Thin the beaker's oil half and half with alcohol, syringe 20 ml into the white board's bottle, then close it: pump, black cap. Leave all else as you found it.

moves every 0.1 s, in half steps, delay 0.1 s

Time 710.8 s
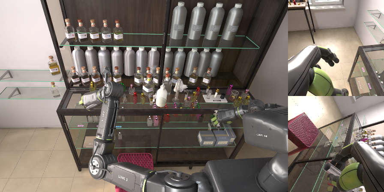C539 R612690422498592539400498499015t517532624i524562625m507561625r490543556l478542551e699636366 L444651421492582557598497519062t515492624i524415625m507415625r490460566l479461559e468664342

B499487499
B500492500
hold
B504496500
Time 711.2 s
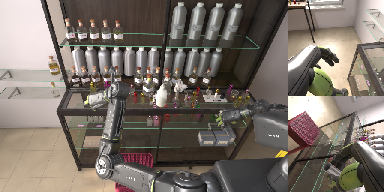C539 R616690422498592539400498499015t517532624i524562625m507561625r490543556l478542551e703636366 L448652421492582557598496519062t515492624i524415625m507415625r490460566l479461559e472664343

B511491499
B519483498
B526476498
Rt501521492 B533470497
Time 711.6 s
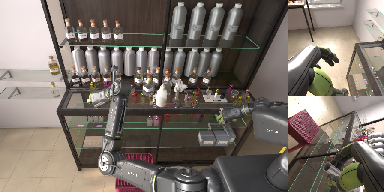C539 R622689429498592539400499499015t517532624i524562625m507561625r490543556l478542551e709636373 L453652429492582557598496519062t515492624i524415625m507415625r490460566l479461559e478664351

B539466497
B543462496
B546459496
B548456496
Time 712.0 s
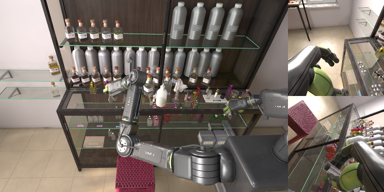C539 R641690452499592539400498501015t517532624i524562625m507561625r490543556l478542551e725636392 L472652454493582557598496518062t515492624i524415625m507415625r490460566l479461559e494664372

B550455496
B550456496
B548457496
B546459497
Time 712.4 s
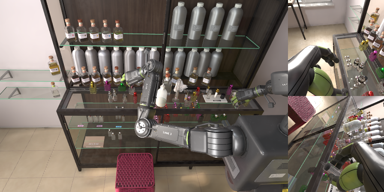C539 R659690472499592539400498502015t517532624i524562625m507561625r490543556l478542551e744636413 L490652476493582557599496517062t515492624i524415625m507415625r490460566l479461559e512664396

B542462497
Rt500521493 B537467497
B531472497
B525478498
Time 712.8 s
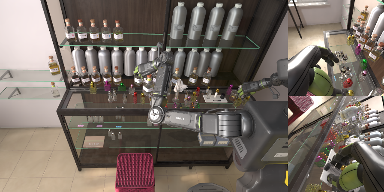C539 R675690491499592539400498503015t516531624i524562625m507561625r490543556l478542551e759636430 L507652496494582557599497516062t515492624i524415625m507415625r490460566l479461559e527664414

B518484499
B510491499
hold
hold
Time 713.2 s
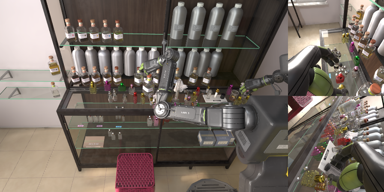C539 R679690494499592539400498503015t516531624i524562625m507561625r490543556l478542551e764636435 L510652500494582557599497515062t515492624i524415625m507415625r490460566l479461559e531664420

hold
hold
hold
hold
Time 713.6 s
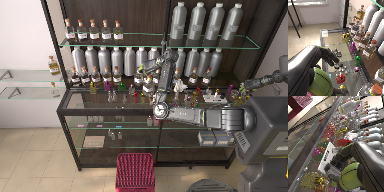C539 R678690494500592539400498503015t516531624i524562625m507561625r490543556l478542551e763636435 L510652499494582557599496515062t515492624i524415625m507415625r490460566l479461559e531664420

hold
hold
hold
hold
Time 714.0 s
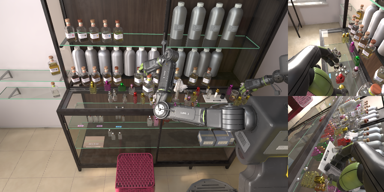C539 R678690494499592539400498503015t516531624i524562625m507561625r490543556l478542551e763636435 L510652500494582557599496515062t515492624i524415625m507415625r490460566l479461559e531664420

R488500497504498500500 L506500498500504496500t500490500i500510500m500510500
R474502493508496500500 L510502499500506492500t500495500i500502500m500502500
R453506487512494499500 L518504499499512488500t500488499i499505500m500505499r500500498l500499498
R439506483516492499500 L524508499497518482500t500496500i500505500m500505500r500500501l500499500
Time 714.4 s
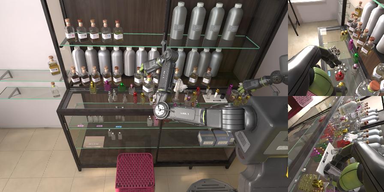C539 R672691493499590544400499500015t516531624i524562625m507561625r490543556l478542551e761637437 L512653500502582557599491510051t515485624i524419625m507419625r490460565l479461559e531664420

R447506485514494497500 L528510498497522476500i500505500m500505500l500500501
R465504490510496497500 L528512498499524474500t500499500i500505500m500505500
R484502495 L528512498499524476500t500493499i500503499r500500499l500501500
R496498496 L528510498499524476500t500499500i500501500m500501500r499500500e496502492
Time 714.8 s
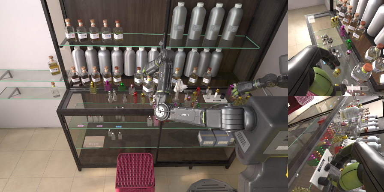C539 R664692492499587550400501497015t516531624i524562625m507561625r490543556l478542551e757638442 L519656500526581553596473494040t515481624i523426625m507425625r490460566l479461560e533666421

R504496498500500502500 L526510497499524476500t500494499i500504499m500504499r500500499l500500499e487496483
L524510493501524476500t500503500i500499500m499500500r500500501e485496479
R502498498 L522512491503524476500i500499500m500499500e485498477
L520512491503524476500t499503501m500498501e485498475
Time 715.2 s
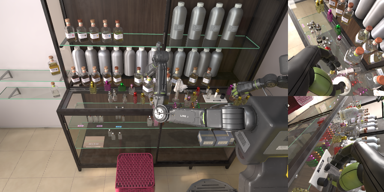C539 R664692492498586550400500496015t516531624i524562625m507561625r490543556l478542551e757639441 L525659499550574546587456477038t515479624i524426625m506426625r490460566l479461559e529666416

L520512493503526476500l500500501e487498477
L524512493503524476500e489498479
L540514496501522478500e493500486
L556514499499518482500e495502490
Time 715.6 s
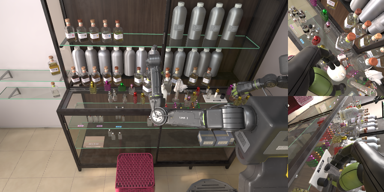C539 R664692492498587550400500497015t516531624i524562625m507561625r490543556l478542551e757638441 L531662498570562536572442462040t515480624i524426625m506425626r490460567l478461560e527666411

L578516504497516484500e504508502
L593516507497514486500e515516513
L601518508495514488500
L601518508493512488500
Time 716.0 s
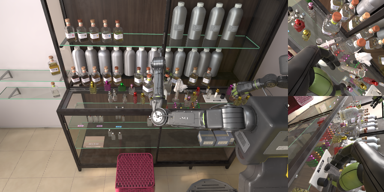C539 R664692492498586550400500497015t516531624i524562625m507561625r490543556l478542551e757639441 L550666499579555526560434456040t515480624i524426625m506425626r490460567l478461560e530669413

L601518510495512486500
L601518510495512486500
L601518508495512488500
L601516508495512488500
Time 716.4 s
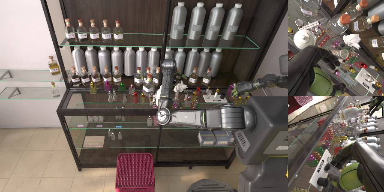C539 R664692492498587550400500497015t516531624i524562625m507561625r490543556l478542551e757639441 L573670501586548517550426454040t515480624i524426625m506425626r490460567l478461560e537675420

L601518508495514488500
L601520508495514488500
L601520506497512486500
L600520504497512484500
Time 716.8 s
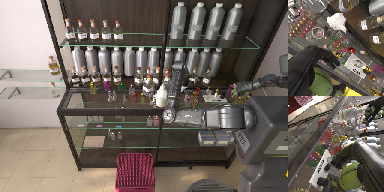C539 R664692492498587550400500497015t516531624i524562625m507561625r490543556l478542551e757639441 L595675503592540506538421452040t515480624i524426625m506425626r490460567l478461560e547680426

L598520505497514484500
L598520505499514486500
L600520504499514486500
L600520502499514484500
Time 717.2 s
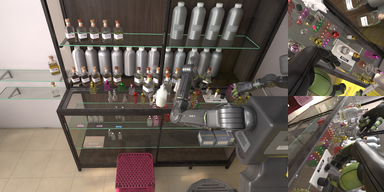C539 R664692492498587550400500497015t516531624i524562625m507561625r490543556l478542551e757639441 L617679504596529496523416450040t515480624i524426625m506425626r490460567l478461560e559685431

L600520502499514484500
L598520505497514486500
L594518505497512486500
L584516503499510488500
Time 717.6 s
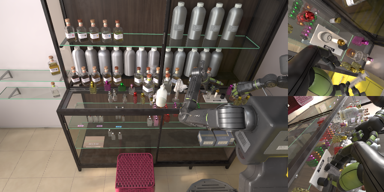C539 R664692492498587550400500497015t516531624i524562625m507561625r490543556l478542551e757639441 L642684505597517484506414450040t515480624i524426625m506425626r490460567l478461560e572688434

L560512501499508490500e529500510
L536506500500504494500e504492508
L514502499e496492506
hold
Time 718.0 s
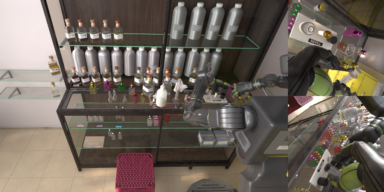C539 R664692492498586550400500497015t516531624i524562625m507561625r490543556l478542551e757638441 L649686505597513481502413450040t515480624i524426625m506425626r490460567l478461560e575687436

hold
hold
L510498497502504500500
L522500499502506502500e505486514
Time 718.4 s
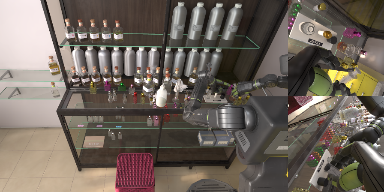C539 R664692492498587550400500497015t516531624i524562625m507561625r490543556l478542551e757639441 L650686505597513480502414450040t515480624i524426625m506425626r490460567l478461560e576687436

L536502500500506504500e503480520
L540504498500506504500e503478520
L538504494e503484516
L530502492e504492508
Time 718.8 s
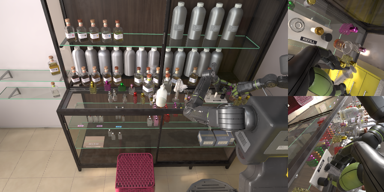C539 R664692492498587550400500497015t516531624i524562625m507561625r490543556l478542551e757639441 L659687505596516476501414449040t515480624i524426625m506425626r490460567l478461560e576683440

L520502493
L512498493
L504500496
hold
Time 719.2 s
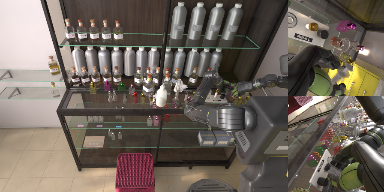C539 R664692492498587550400500496015t516531624i524562625m507561625r490543556l478542551e757639441 L661688504596516476501414449040t515480624i524426625m506425626r490460567l478461560e577683440

hold
Lt500495500i500504501m500506500
hold
Lt500495500i500505500m500506500
Lt500495500i500507500m500506500
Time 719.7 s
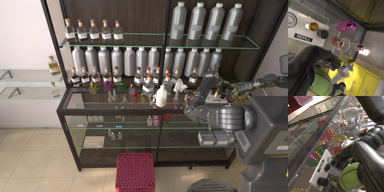C539 R664692492498587550400500497015t516531624i524562625m507561625r490543556l478542551e757639441 L661688504596516476501414449031t515476624i524429626m506431626r490460567l478461560e577683440

Lt500496500i500507500m500506500
Lt500496500i500506500m500506500
Rt502522492i498491497 Lt500496500i500507500m500506500
Lt500495500i500507500m500506500
